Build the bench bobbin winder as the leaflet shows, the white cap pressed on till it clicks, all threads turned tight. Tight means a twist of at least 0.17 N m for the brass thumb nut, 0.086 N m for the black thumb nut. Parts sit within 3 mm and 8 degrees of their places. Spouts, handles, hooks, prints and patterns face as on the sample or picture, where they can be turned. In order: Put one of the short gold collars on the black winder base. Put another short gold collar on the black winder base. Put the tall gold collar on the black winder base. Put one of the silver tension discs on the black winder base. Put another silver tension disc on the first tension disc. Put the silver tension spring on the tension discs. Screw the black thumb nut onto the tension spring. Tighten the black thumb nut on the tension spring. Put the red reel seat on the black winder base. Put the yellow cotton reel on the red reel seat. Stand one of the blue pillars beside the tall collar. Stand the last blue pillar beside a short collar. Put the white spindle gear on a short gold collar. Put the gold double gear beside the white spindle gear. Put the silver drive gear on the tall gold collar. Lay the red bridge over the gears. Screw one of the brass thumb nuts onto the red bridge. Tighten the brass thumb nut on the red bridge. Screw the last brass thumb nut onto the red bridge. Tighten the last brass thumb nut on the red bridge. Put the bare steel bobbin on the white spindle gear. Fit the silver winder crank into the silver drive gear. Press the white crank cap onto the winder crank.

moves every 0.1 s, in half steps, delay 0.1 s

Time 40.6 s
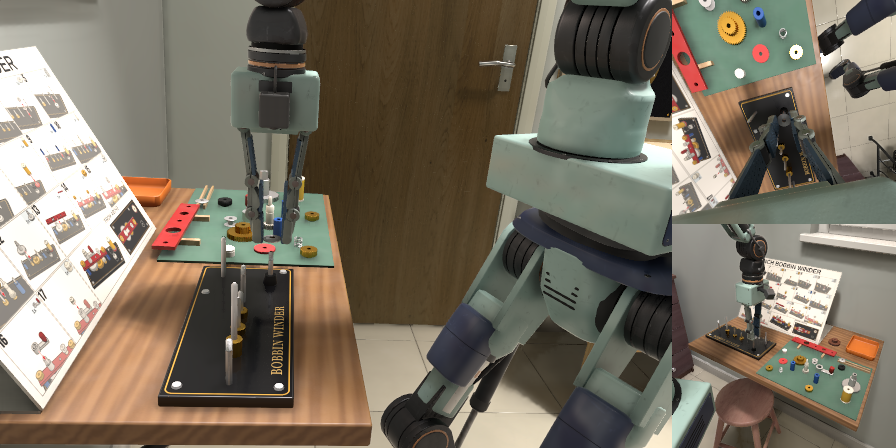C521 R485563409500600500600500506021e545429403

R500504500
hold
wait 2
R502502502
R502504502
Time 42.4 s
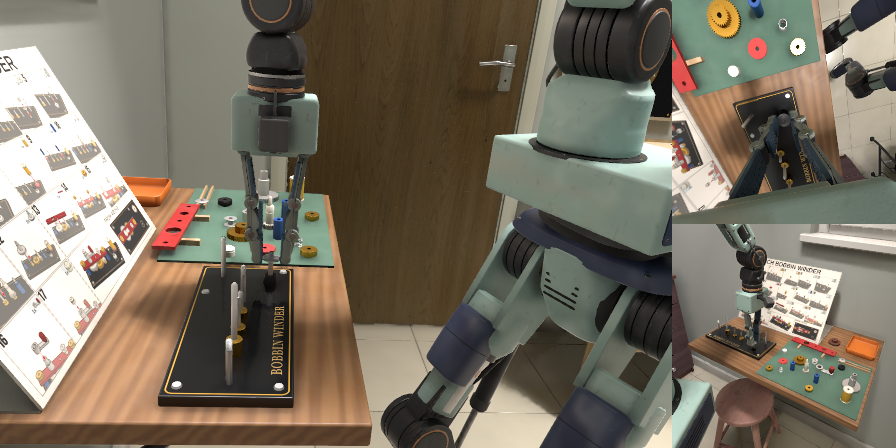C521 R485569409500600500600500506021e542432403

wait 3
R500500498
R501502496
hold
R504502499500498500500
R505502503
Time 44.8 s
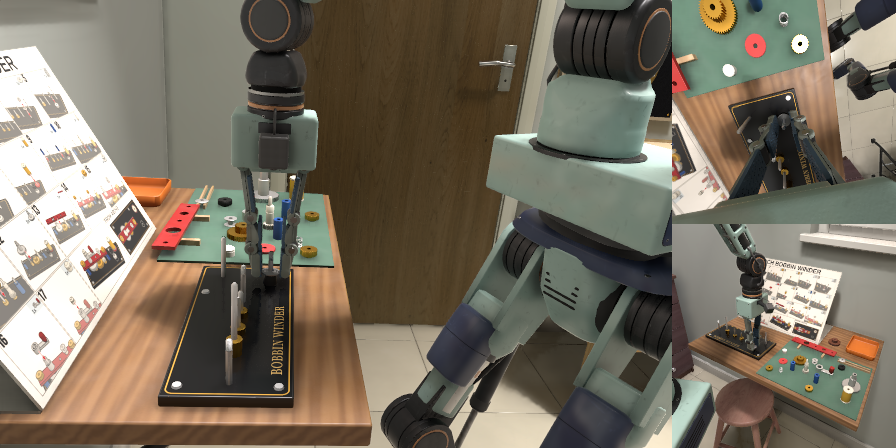C521 R485574409500600500600500507021e539434402

R500500500500500500510
R500500500500500500506
hold
hold
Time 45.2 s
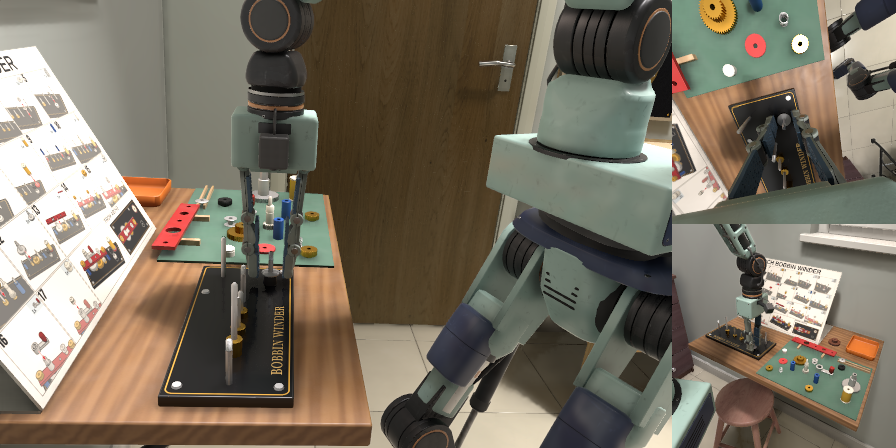C521 R485574409500600500600500507028e539434402

R500498500
R500488500
R500472500
R500456500
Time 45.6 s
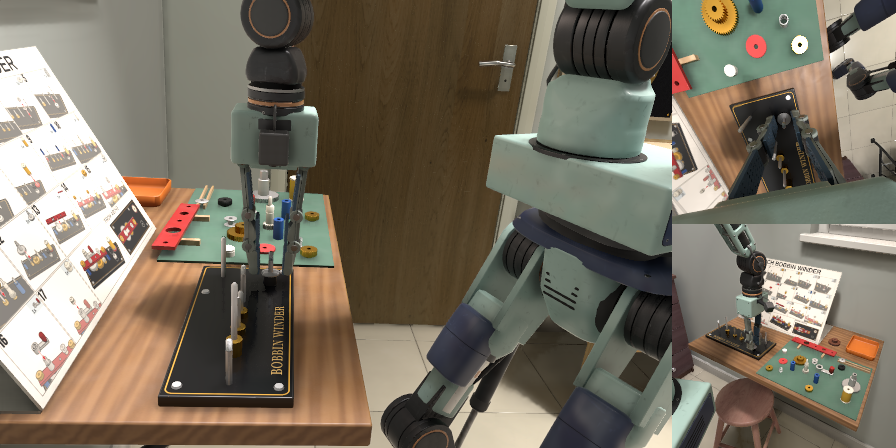C521 R485572409500600500600500507027e539434403

R497446507
R487452525
R475464548
R463482571e480504522
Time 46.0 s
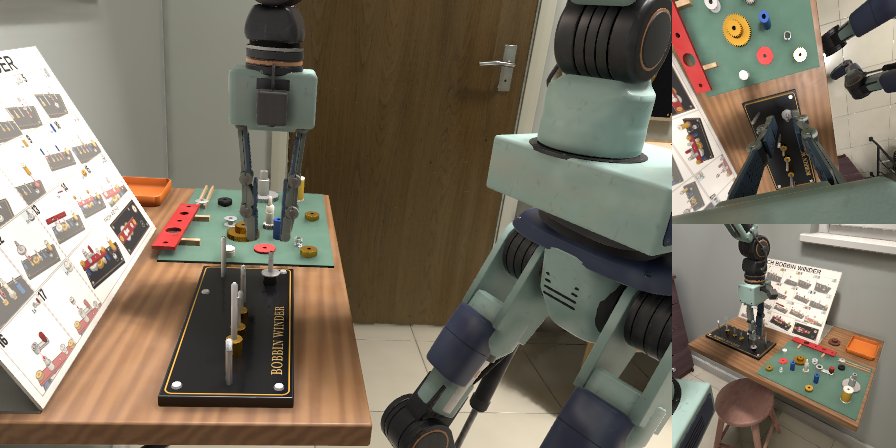C521 R484562412500600500600501507027e545429406

R454492587
R453504591
R453508593
R455510591
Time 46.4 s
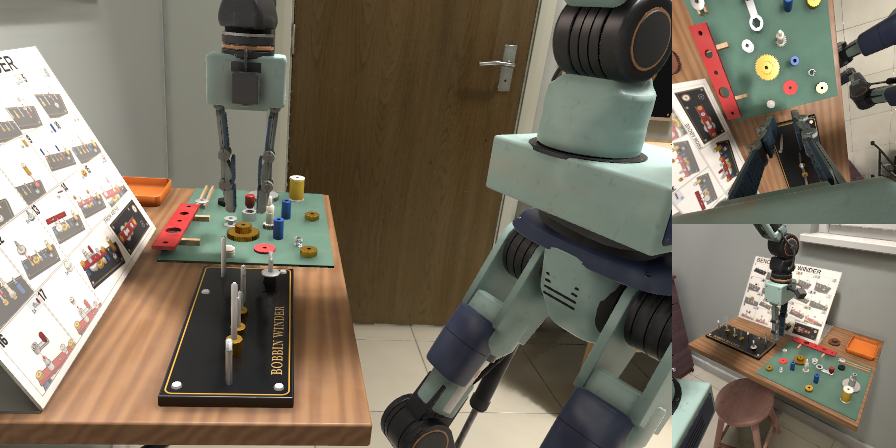C521 R474561431500600500600500507027e538431412

R453510593e454530536
R453510591
R453510591
R451510593
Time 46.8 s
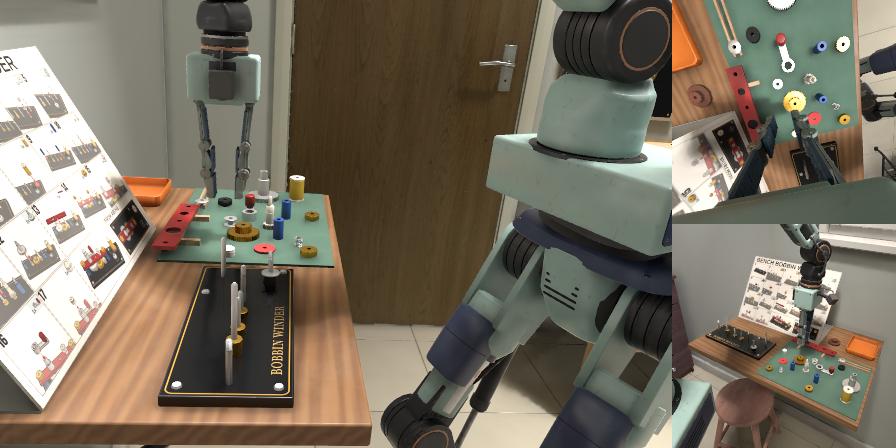C521 R463563451500600500600500507027e527438421

R453512591
R455518589e458546545
R459524582
R468530564
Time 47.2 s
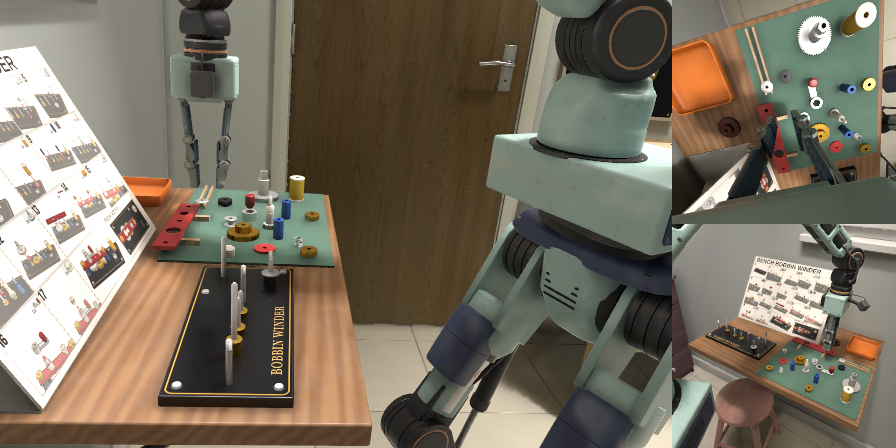C521 R453566471501600500600499507028e518447432

R478532543
R488528523
R494520509
R498510502
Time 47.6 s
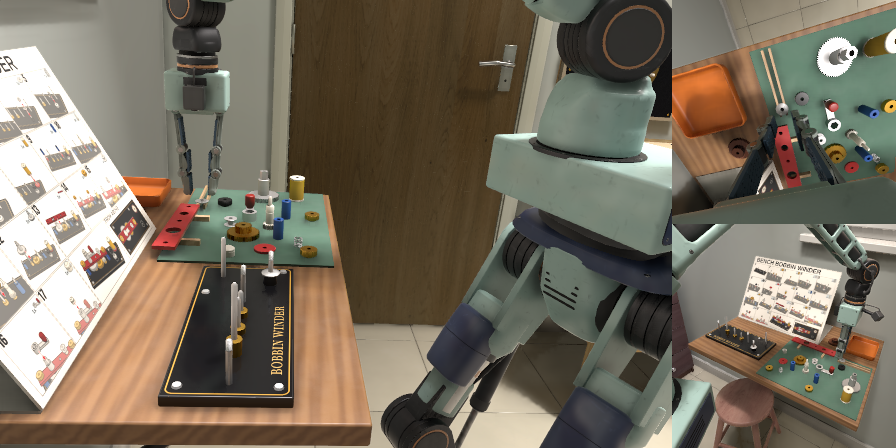C521 R449572479500600500600500507027e512455439

hold
hold
hold
R500510500
R500520500
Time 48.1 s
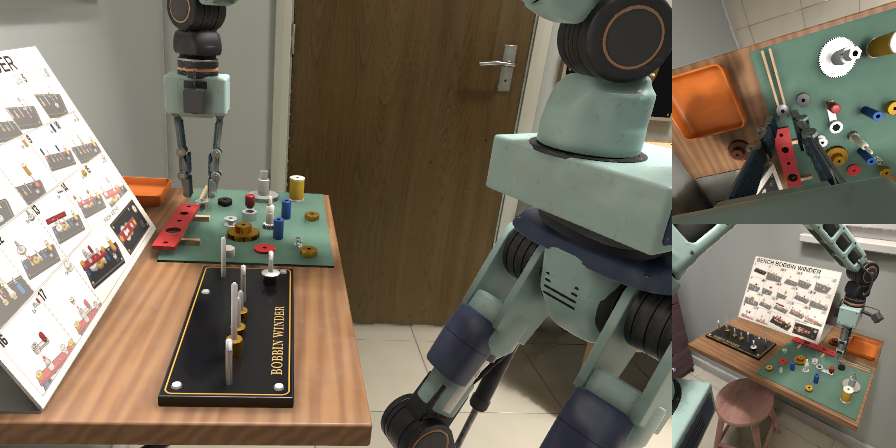C521 R449573479500600500600500507028e512456439

R500522500
R500514502
R499508506
R500504508
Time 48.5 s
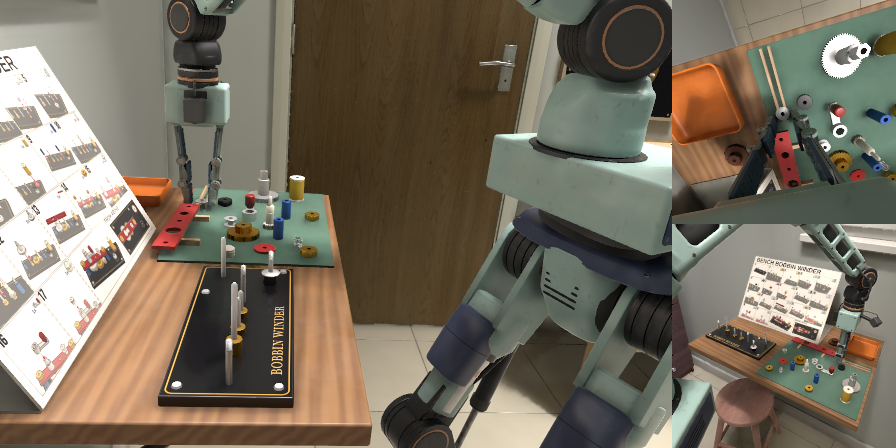C521 R449577479500600500600500507027e510458440

hold
hold
R500500500
hold
R500500500500500500489
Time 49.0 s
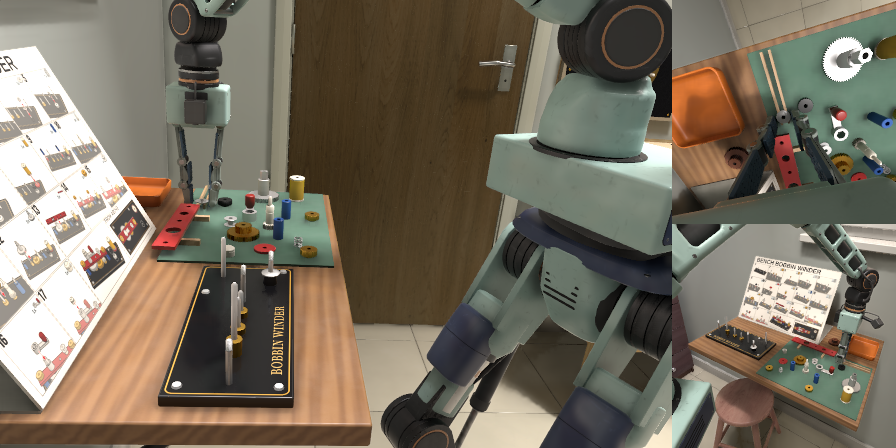C521 R449578481500600500600500507027e510459440

hold
hold
hold
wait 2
R500488500
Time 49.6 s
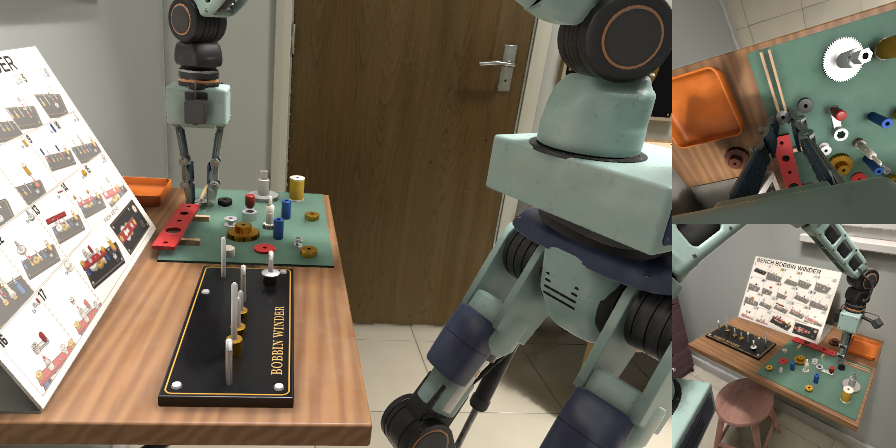C521 R449578480500600500600500507021e510459440

R503474493
R513460473
R525454450e529454460
R535460430e534450446
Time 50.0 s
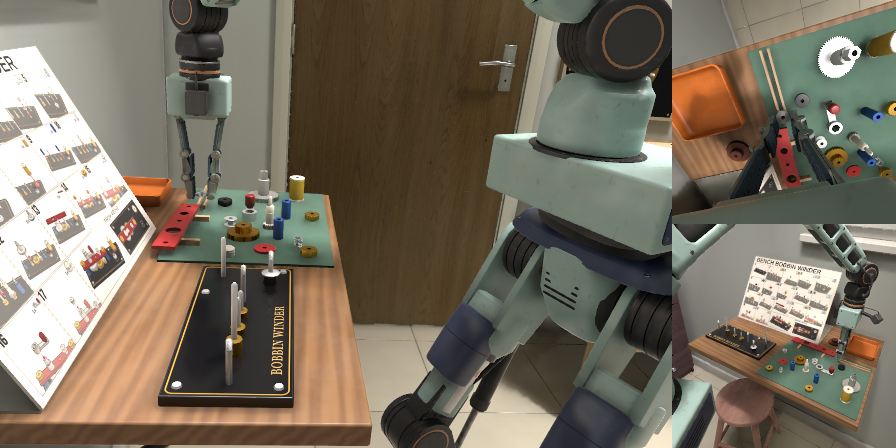C521 R450573478499600500600501507021e513454438

R542470414e538450443
R547480407
R547484409
R546486405
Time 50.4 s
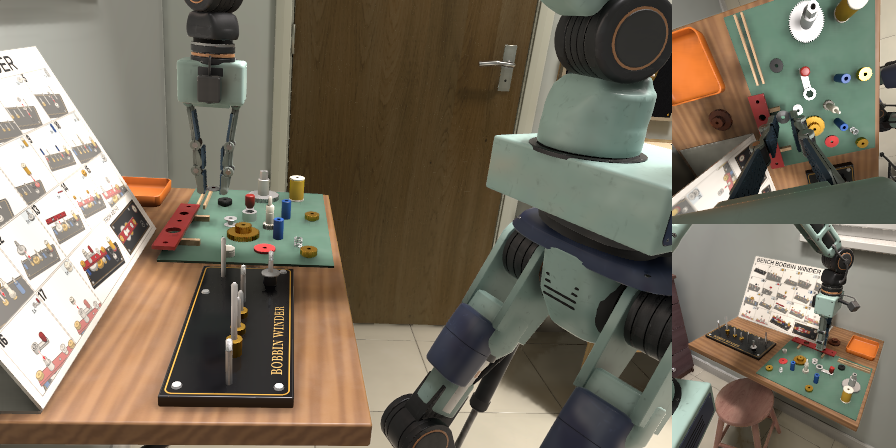C521 R459566461499600500600501507021e521443427

R546486405
R545488407e544470453
R545488407e546474454
R546486405e547474458
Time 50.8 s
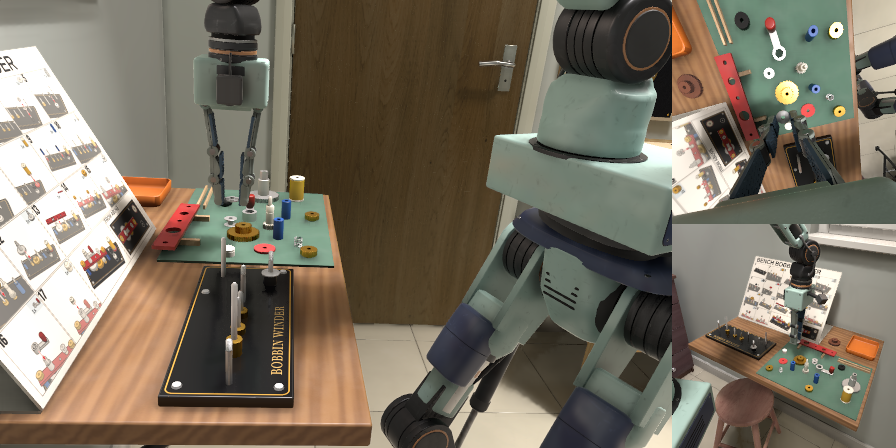C521 R469563440499600500600501507021e532435416

R547486407e547476462
R543492410
R542502414
R534512428
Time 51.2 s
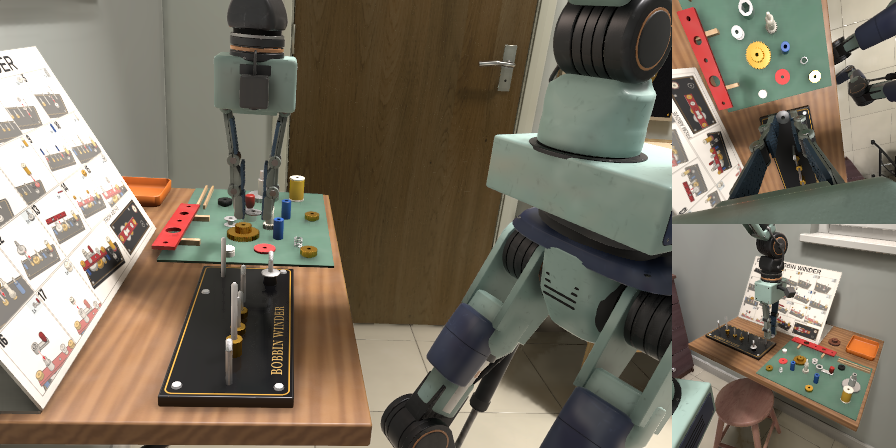C521 R479560419499600500600501507021e542429408

R526522448
R516524470
R506520489
hold
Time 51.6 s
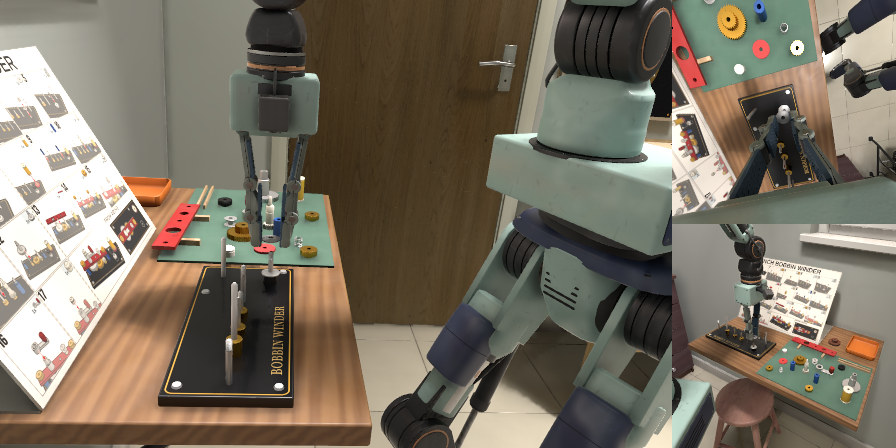C521 R485564408500600500600500507021e545429403

R500504500
R500500500
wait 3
R498502500
R498506500
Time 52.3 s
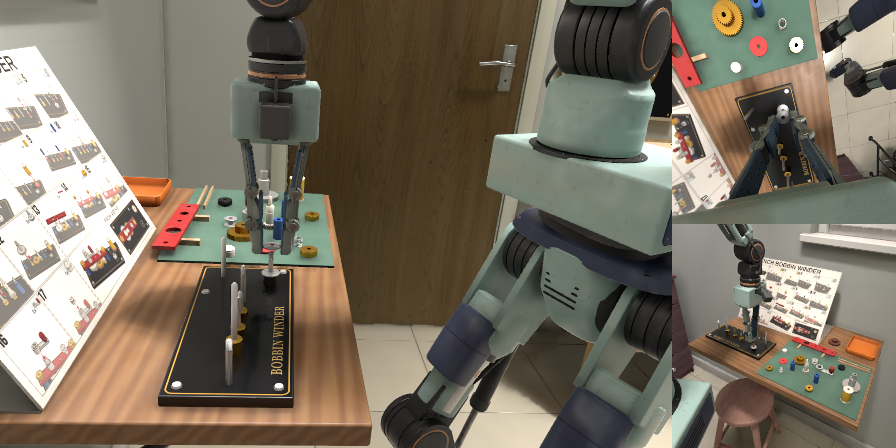C521 R486565407500600500600500507021e544430403

R500510500
R500510500
R500510500
R500510500
